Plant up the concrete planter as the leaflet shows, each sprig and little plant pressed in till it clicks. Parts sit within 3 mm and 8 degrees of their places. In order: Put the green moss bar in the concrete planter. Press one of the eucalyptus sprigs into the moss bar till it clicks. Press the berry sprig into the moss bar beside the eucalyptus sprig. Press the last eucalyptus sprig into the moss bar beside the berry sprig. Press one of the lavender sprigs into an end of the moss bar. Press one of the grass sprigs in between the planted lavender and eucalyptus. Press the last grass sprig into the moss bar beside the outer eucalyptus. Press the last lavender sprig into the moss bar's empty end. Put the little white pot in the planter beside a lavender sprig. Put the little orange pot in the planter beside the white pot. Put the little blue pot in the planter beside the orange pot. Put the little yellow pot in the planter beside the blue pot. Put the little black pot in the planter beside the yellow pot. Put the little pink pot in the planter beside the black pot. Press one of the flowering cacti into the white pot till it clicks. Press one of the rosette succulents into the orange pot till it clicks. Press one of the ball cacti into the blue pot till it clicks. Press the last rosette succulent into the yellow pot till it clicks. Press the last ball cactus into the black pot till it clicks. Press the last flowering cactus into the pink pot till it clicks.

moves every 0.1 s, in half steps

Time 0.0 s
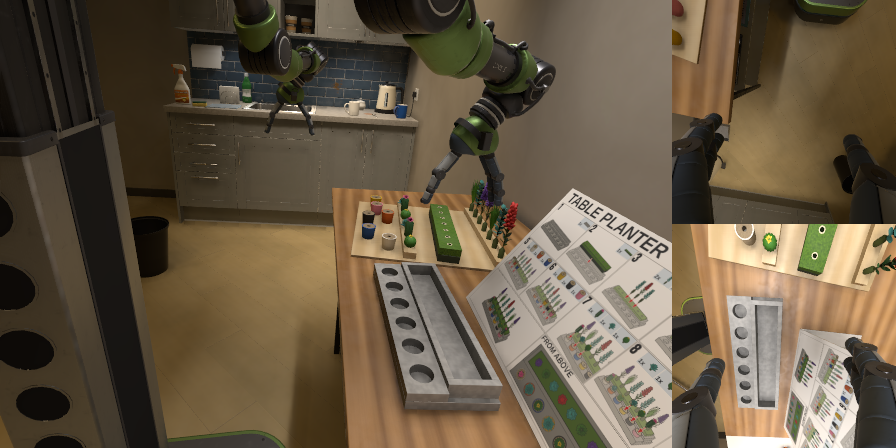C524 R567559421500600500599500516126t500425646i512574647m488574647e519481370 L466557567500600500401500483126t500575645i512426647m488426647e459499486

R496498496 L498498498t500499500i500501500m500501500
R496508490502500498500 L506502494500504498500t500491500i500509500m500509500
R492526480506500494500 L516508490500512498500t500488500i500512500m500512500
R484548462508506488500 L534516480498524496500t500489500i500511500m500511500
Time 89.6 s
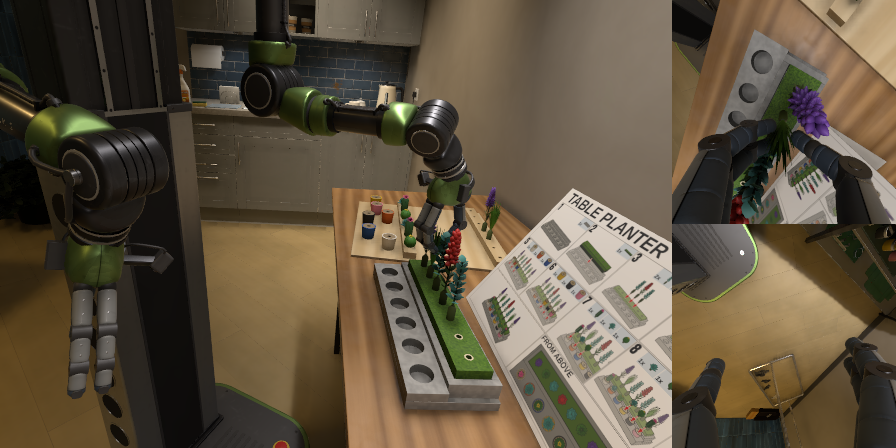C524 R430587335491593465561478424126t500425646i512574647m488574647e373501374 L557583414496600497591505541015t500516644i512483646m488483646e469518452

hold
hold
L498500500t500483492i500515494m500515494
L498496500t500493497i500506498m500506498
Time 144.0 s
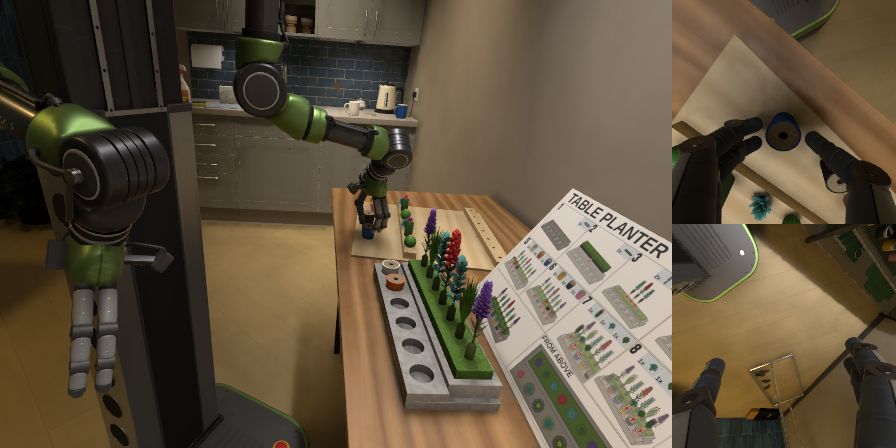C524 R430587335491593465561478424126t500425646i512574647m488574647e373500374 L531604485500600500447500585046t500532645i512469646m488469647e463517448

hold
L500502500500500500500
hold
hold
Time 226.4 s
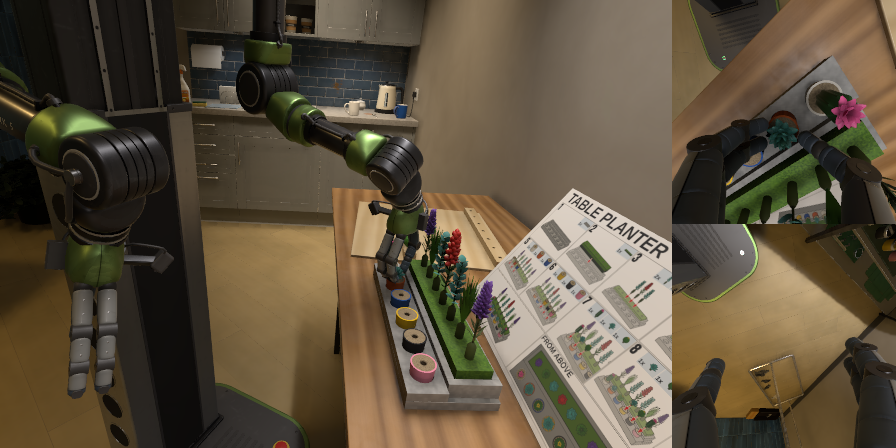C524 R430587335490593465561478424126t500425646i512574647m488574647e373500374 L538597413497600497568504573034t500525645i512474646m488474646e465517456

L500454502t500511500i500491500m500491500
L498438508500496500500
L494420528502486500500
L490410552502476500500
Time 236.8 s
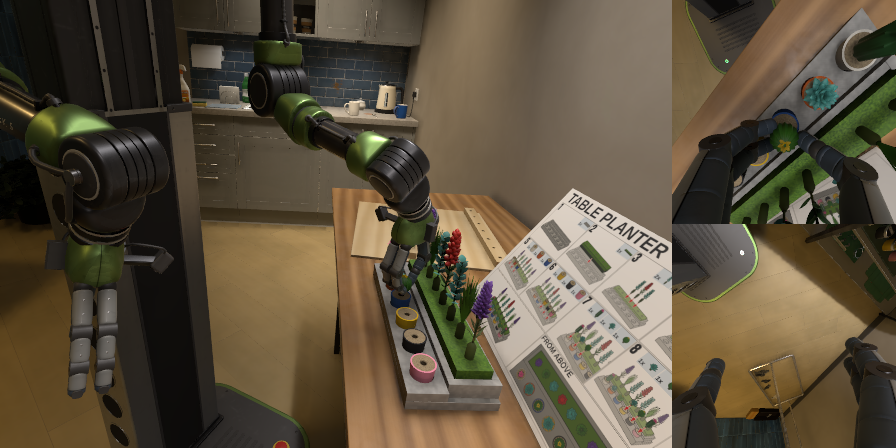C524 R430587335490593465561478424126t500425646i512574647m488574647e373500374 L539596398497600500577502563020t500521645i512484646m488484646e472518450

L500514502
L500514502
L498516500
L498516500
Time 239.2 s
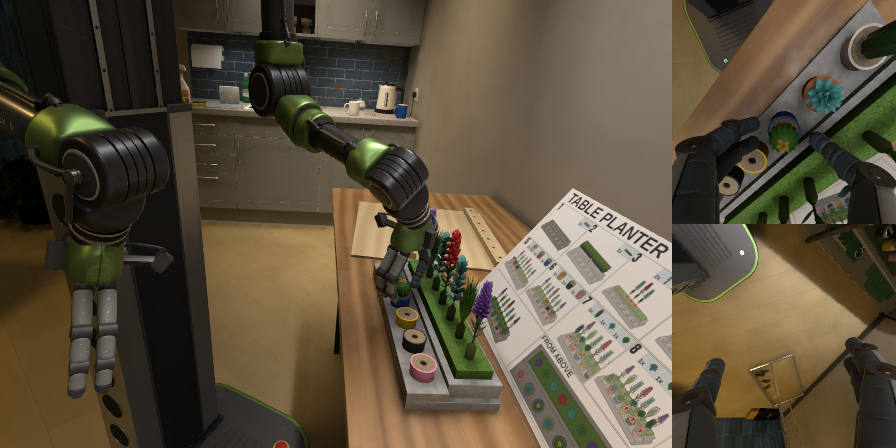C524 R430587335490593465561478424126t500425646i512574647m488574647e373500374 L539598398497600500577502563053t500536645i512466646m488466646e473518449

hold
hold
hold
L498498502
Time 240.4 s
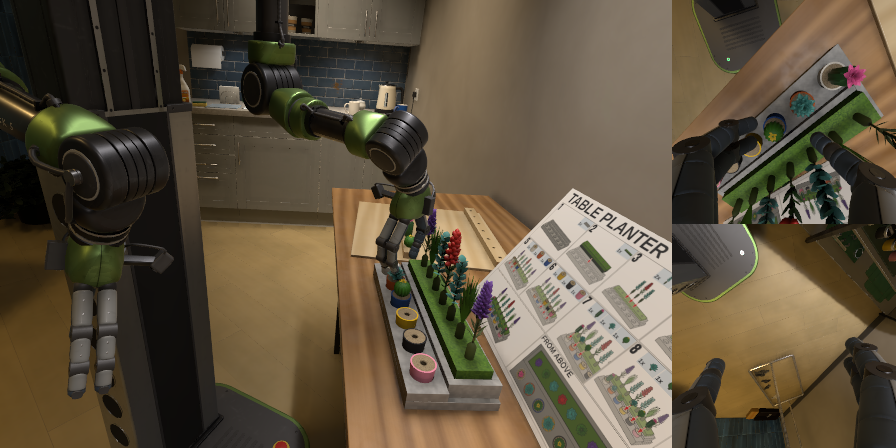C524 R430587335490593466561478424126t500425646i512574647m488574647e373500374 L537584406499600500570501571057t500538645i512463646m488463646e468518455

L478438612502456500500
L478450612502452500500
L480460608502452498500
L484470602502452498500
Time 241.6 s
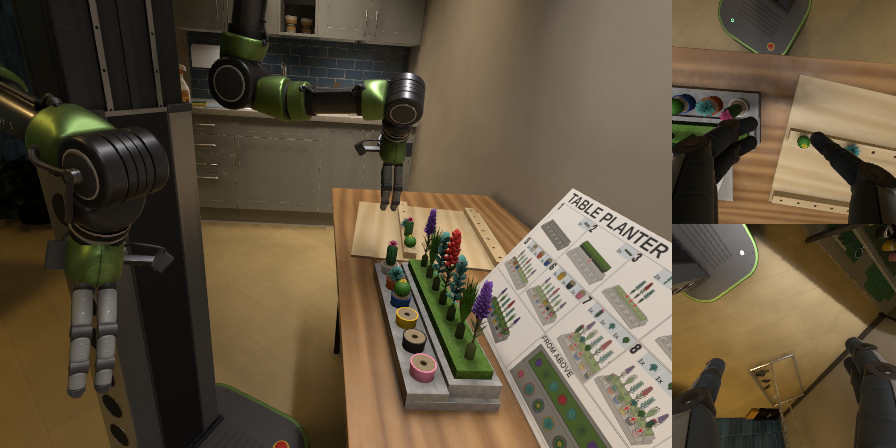C524 R430587335491593465561478424126t500425646i512574647m488574647e373500374 L535573453500600499496501600057t500538645i512463646m488463646e452515456

L532510590502450500500
L538516594502452500500
L548520598502452500500
L556528604502452500500
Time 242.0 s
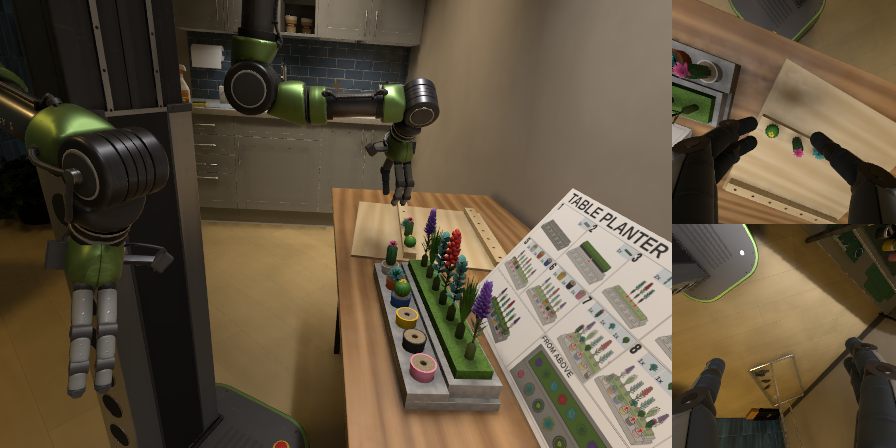C524 R430587335491593465561478424126t500425646i512574647m488574647e373500374 L542576468500600500469500595057t500538645i512463646m488463646e460517451

L564536610502452500500
L570544614502456500500
L570552612502458500500
L566564604502464500500
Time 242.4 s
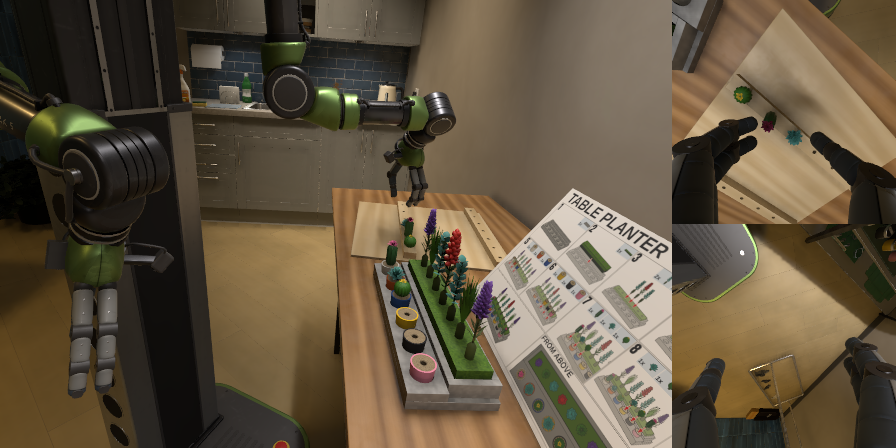C524 R430587335491593465561478424126t500425646i512574647m488574647e373500374 L553583486500600500446500584057t500538645i512463646m488463646e477518451

L556572590502470500500
L538570564502480500500
L522560538502488498500
L510540516
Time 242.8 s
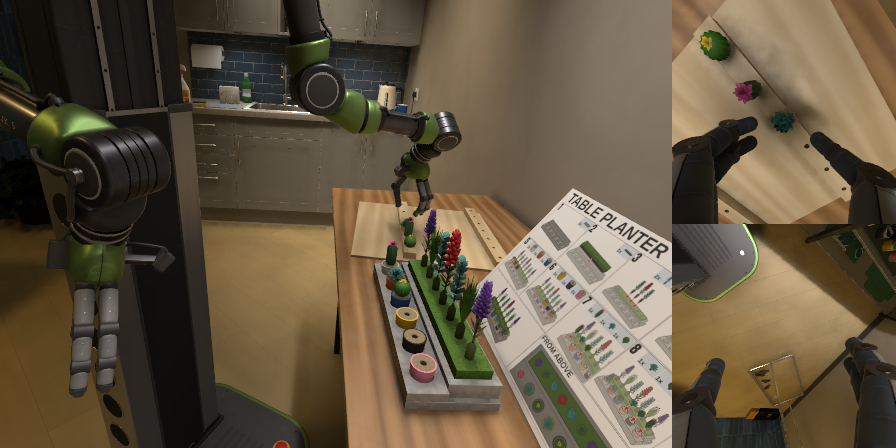C524 R430587335490593465561478424126t500425646i512574647m488574647e373500374 L559595496500600500437500578057t500538645i512463646m488463646e491516456

hold
hold
hold
hold
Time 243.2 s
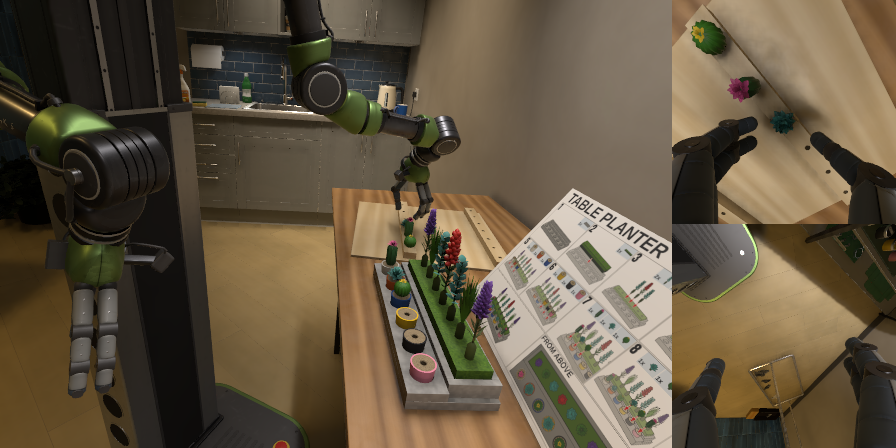C524 R430587335490593465561478424126t500425646i512574647m488574647e373500374 L560596497500600500436500577057t500538645i512463646m488463646e492515457

L498518498t500495500i500505500m500505500
L498534498
L498546498498500502500
L498546498t500496500i500505500m500505500
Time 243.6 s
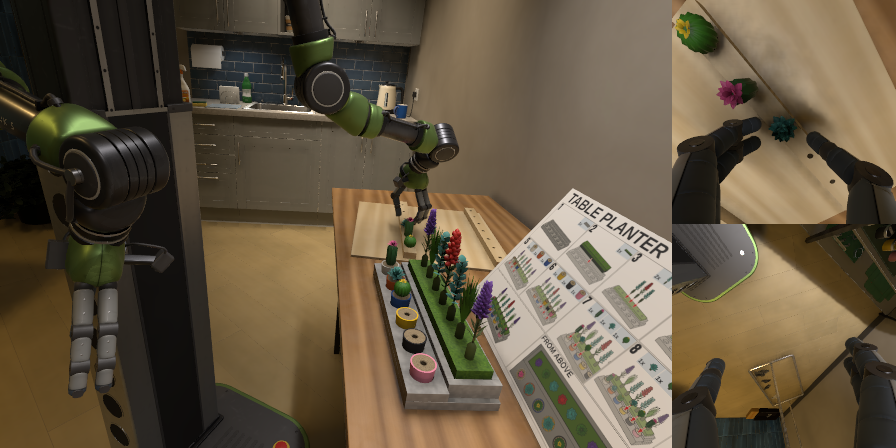C524 R430587335490593465561478424126t500425646i512574647m488574647e373500374 L559602496500600500436500577048t500533645i512468646m488468646e494515457

L498532498t500496500m500505500
Lt500496500i500505500m500505500
Lt500496500i500504500m500505500
Lt500496500i500504500m500505500
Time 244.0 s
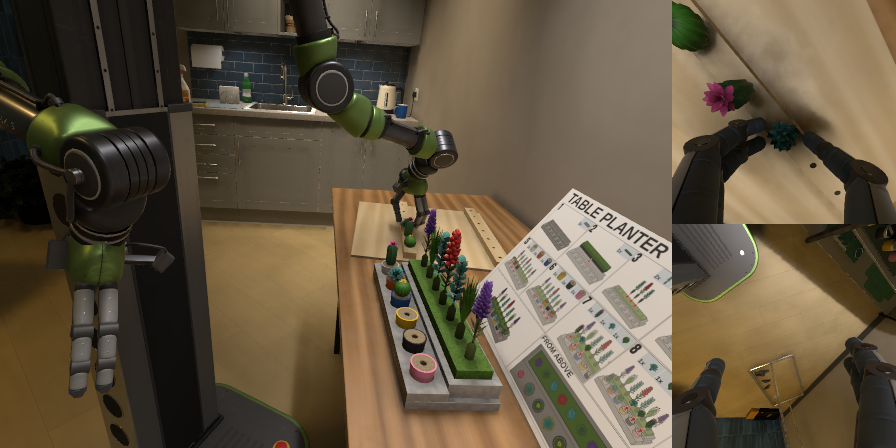C524 R430587335490593465561478424126t500425646i512574647m488574647e373500374 L559605496499600500436500577039t500529645i512472646m488473646e496514458

Lt500496500i500504500m500504500
Lt500496500i500504500m500504500
Lt500496500i500504500m500504500
Li500504500m500505500
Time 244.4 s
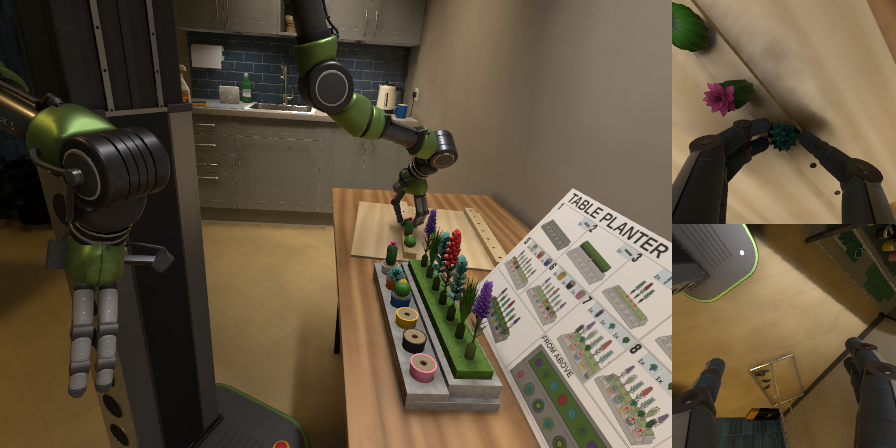C524 R430587335490593465561478424126t500425646i512574647m488574647e373500374 L559605496499600500436500577030t500525645i512477646m488477647e496514458

Lt500502500i500504500m500499500
L500498500i500504501m500499500
L500488500t500500501i500499500m500501499
L500476500t500490498i500505498m500508498
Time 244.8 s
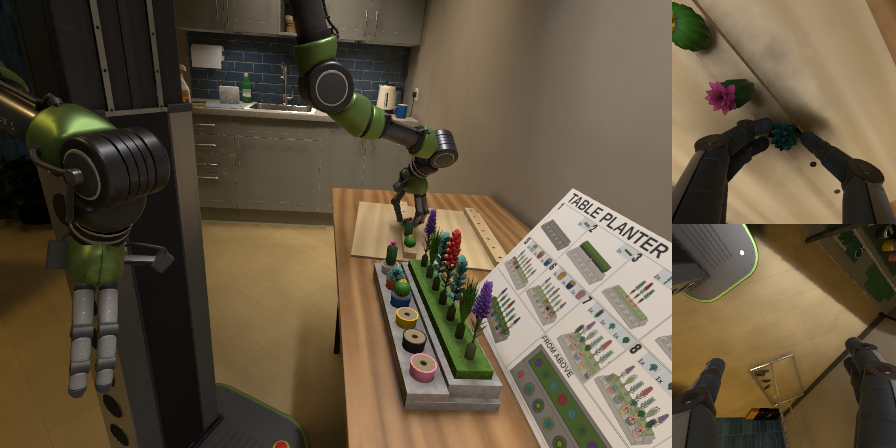C524 R430587335490593465561478424126t500425646i512574647m488574647e373500374 L560604496500600500436500577031t500526646i512479647m488477646e496514458

L498462500t500483495i500511496m500514496
L496456500t500486495i500510497m500512497
L498464500t500485494i500512496m500513496
L498478500m500514496
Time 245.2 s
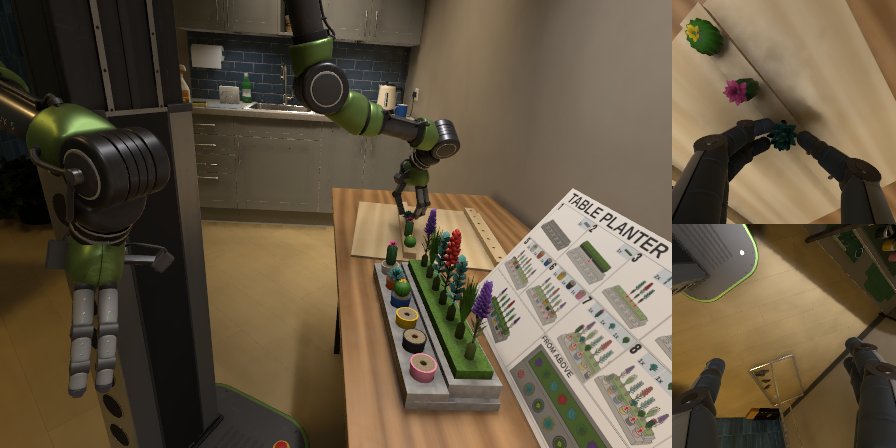C524 R430587335490593465561478424126t500425646i512574647m488574647e373500374 L560598496500600500436500577026t500523644i512480646m488478646e493515457

Lt500485495
Li500513496m500515495
hold
Lt500484495m500516495
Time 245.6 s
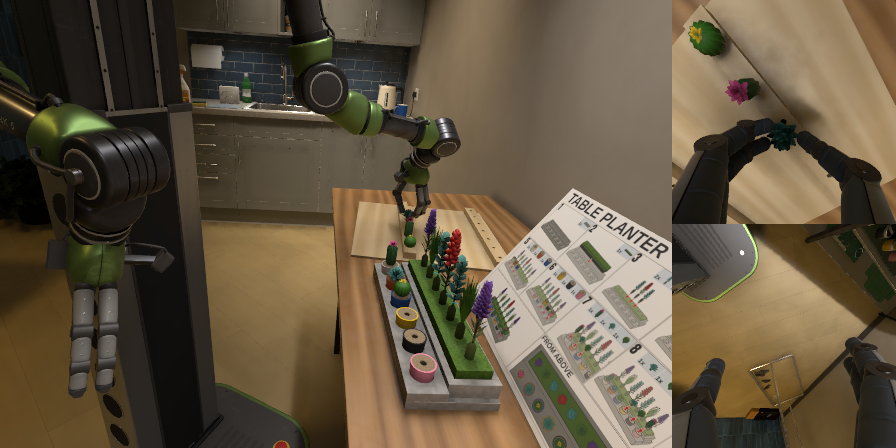C524 R430587335490593465561478424126t500425646i512574647m488574647e373500374 L559597496499600500436500577026t500523644i512480646m488478646e493515457

L496486496t500483494i500514495
L494466490500502498500
L484444472500508498500
L468426446498514498500t500482493i500515495m500517494
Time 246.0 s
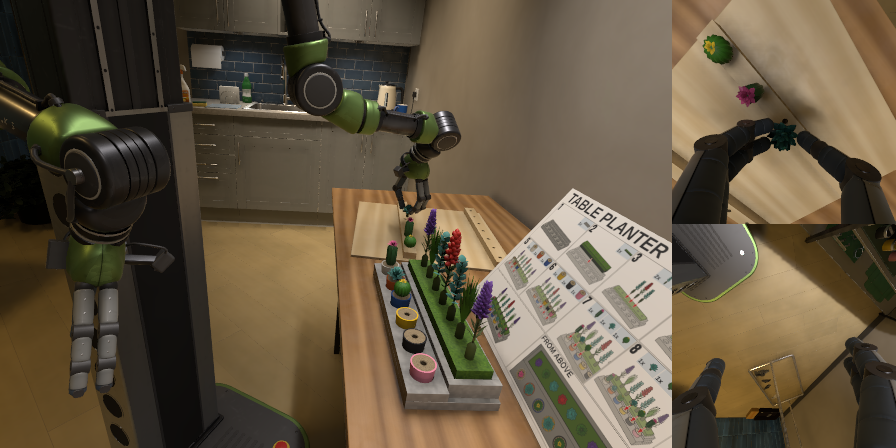C524 R430587335490593465561478424126t500425646i512574647m488574647e373500374 L559593495500600500437500578026t500523644i512481646m488479646e490516456

L454420420498520500500t500481492i500516494m500518493
L442422400498526500500t500480492m500519493
L438430390498534500500
L436438384498540498500
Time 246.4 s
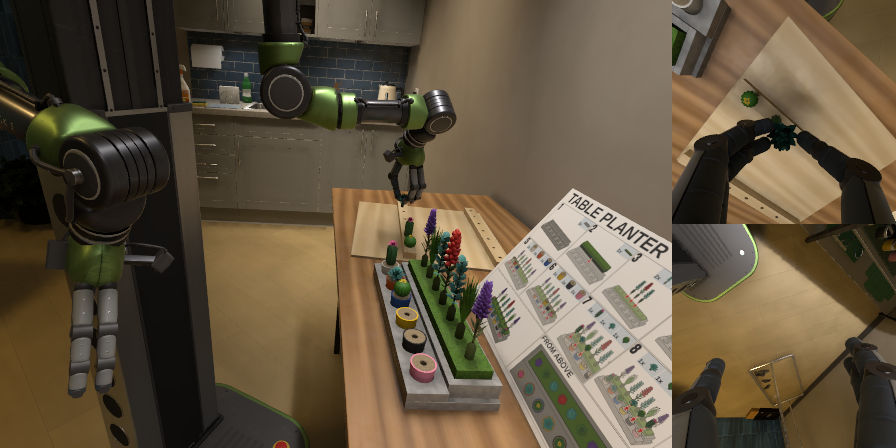C524 R430587335490593465561478424126t500425646i512574647m488574647e373500374 L551581481500600499448501586026t500522644i512481646m488479646e475518451

L438448382498544498500
L444456382496546498500
L450464386496548498500
L458470392496548498500
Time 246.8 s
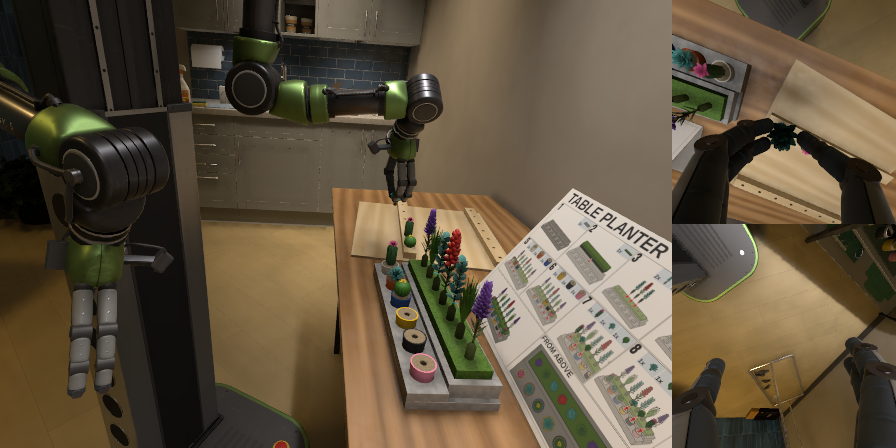C524 R430587335490593465561478424126t500425646i512574647m488574647e373500374 L542573462502600498471502596026t500522644i512481646m488479646e460517451

L464478396496550498500
L470484398496550498500
L474490398496550498500
L478494398496550500500
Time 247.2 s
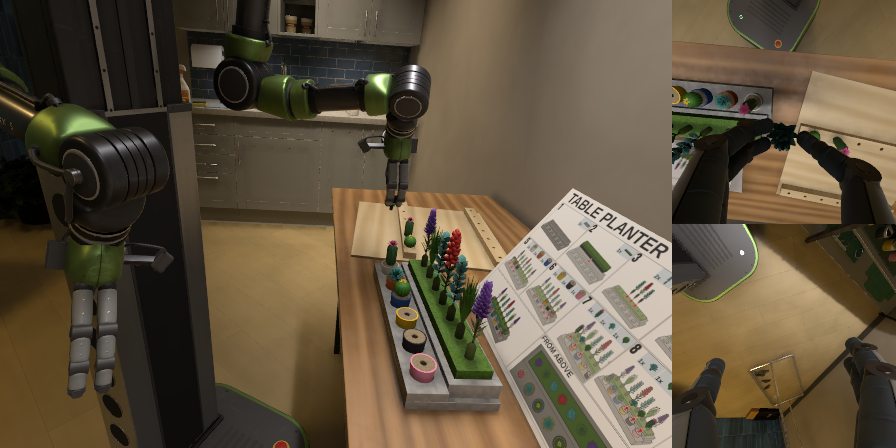C524 R430587335490593465561478424126t500425646i512574647m488574647e373500374 L536570443502600497502503600026t500522644i512481646m488479646e454516456

L482498398498550500500
L484502396498550502500
L490508390498548502500
L494514382500548504500
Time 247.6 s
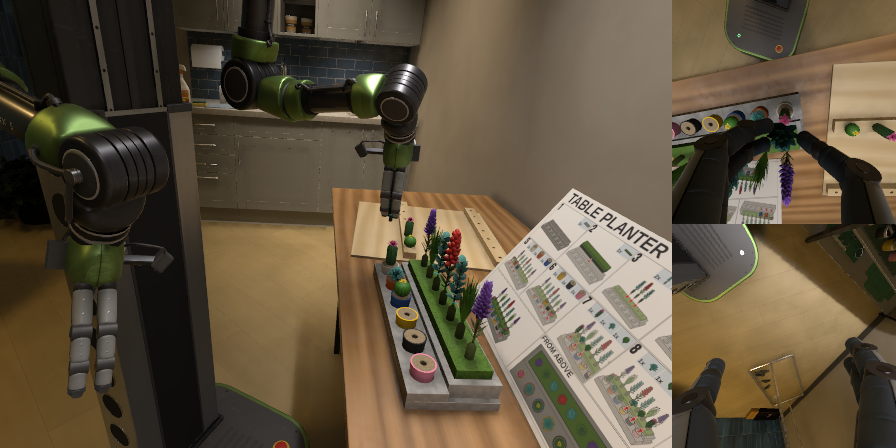C524 R430587335490593465561478424126t500425646i512574647m488574647e373500374 L534570428501600496526503597026t500522644i512481646m488479646e457516460

L502522374500548504500
L507530368500548502500
L513538364500546502500
L515544364498542502500
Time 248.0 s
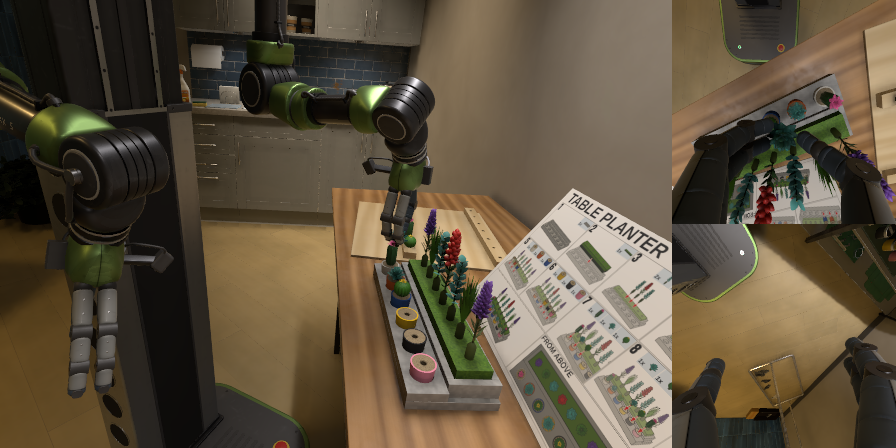C524 R430587335490593465561478424126t500425646i512574647m488574647e373500374 L535575405498600498553503585026t500522644i512481646m488479646e467518455

L517554368498538500500
L516566380498532500500
L514572402498524500500
L508568434498516500500
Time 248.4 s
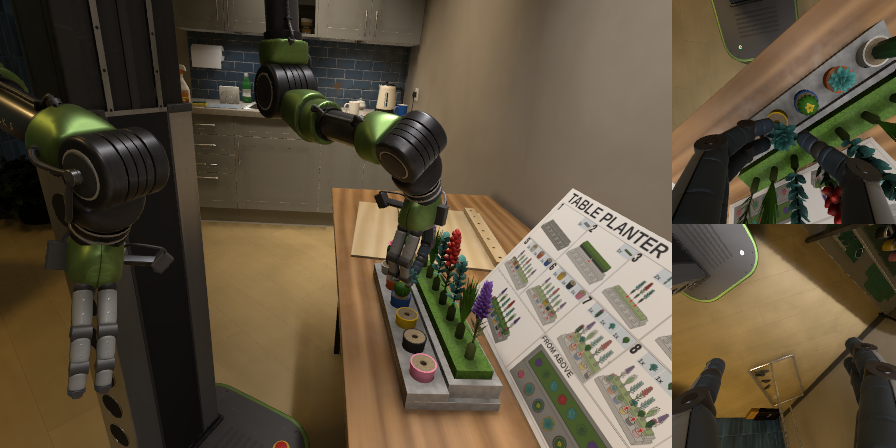C524 R430587335490593465561478424126t500425646i512574647m488574647e373500374 L538584388498600498566503575026t500522644i512481646m488479646e477518444

L504554464
hold
L500514496
hold
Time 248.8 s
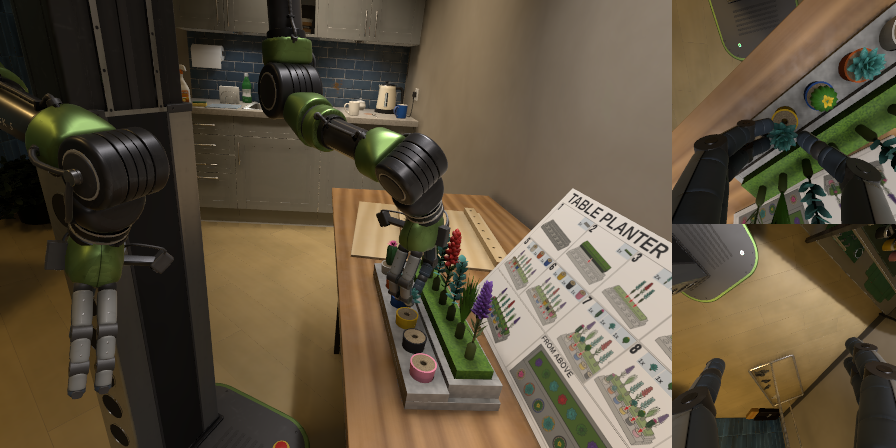C524 R430587335490593465561478424126t500425646i512574647m488574647e373500374 L539591383497600498568504573026t500522644i512481646m488479646e479517440

hold
hold
hold
L500502502
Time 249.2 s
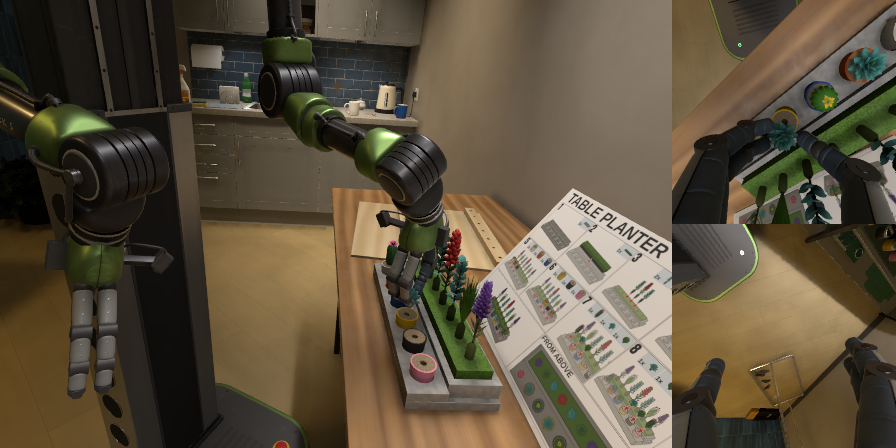C524 R430587335490593465561478424126t500425646i512574647m488574647e373500374 L539591383497600497568504573026t500522644i512481646m488479646e479517440

L500506502
L500510502
L498512502
L498512502t500481493m500520492
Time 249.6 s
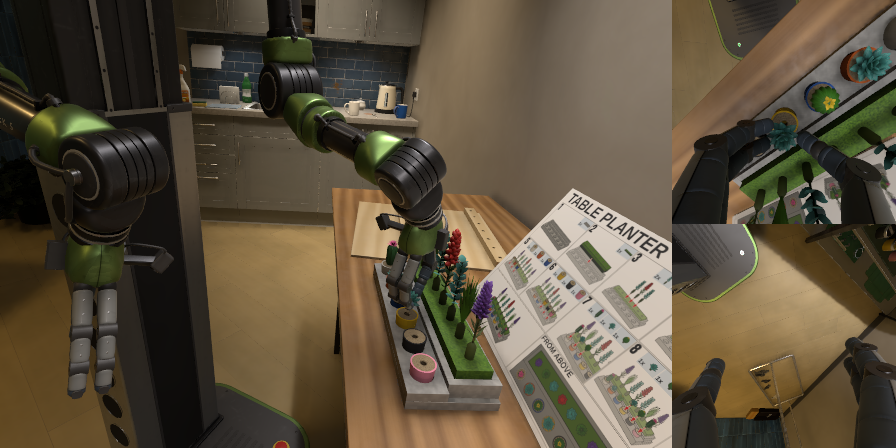C524 R430587335490593465561478424126t500425646i512574647m488574647e373500374 L539593383497600497568504573026t500522644i512481646m488479646e479517440

L498512502
L500512502
L500512502
L500514502
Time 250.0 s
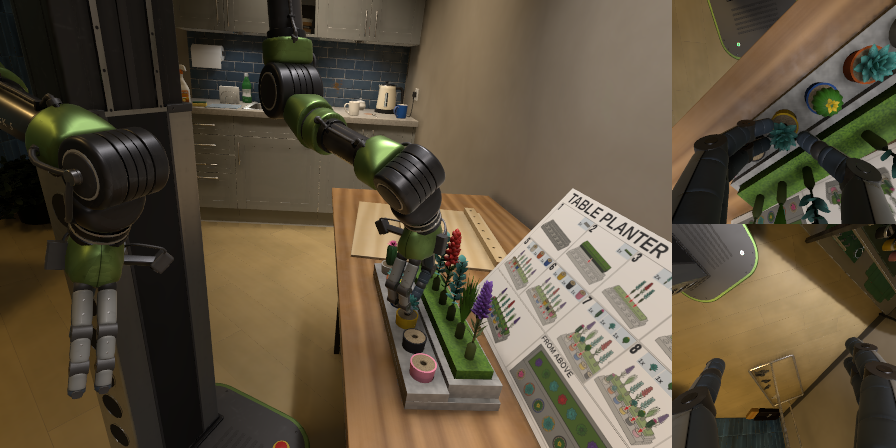C524 R430587335490593465561478424126t500425646i512574647m488574647e373500374 L539595383497600497568504573026t500522644i512481646m488479646e479517440

L498514502
L498514500
L498514500
L500514502
